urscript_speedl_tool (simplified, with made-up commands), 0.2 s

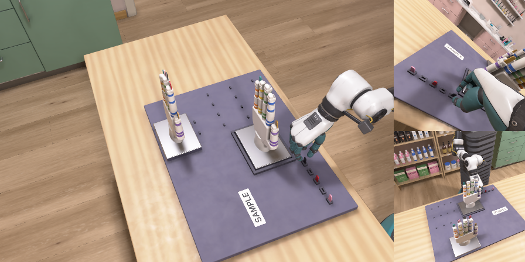R 213 887 646, 0 100 0, -94 0 -33, 6, tips 15 32 125, 15 62 125, 7 43 75, -10 40 66, -22 39 60. Base. Camera 1783, -7 76 65, 100 9 0

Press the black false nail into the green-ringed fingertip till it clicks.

speedl(in_tool([0.000, 0.001, 0.013, 0.01, 0.00, -0.04]), a=5)
rq_move(239)
set_thumb([0.000, 0.000, 0.000])
set_index([0.000, 0.000, 0.000])
set_middle([0.000, 0.000, 0.000])
set_ring([0.000, 0.000, 0.000])
set_little([0.000, 0.000, 0.000])
set_base([0.000, 0.000, 0.00])
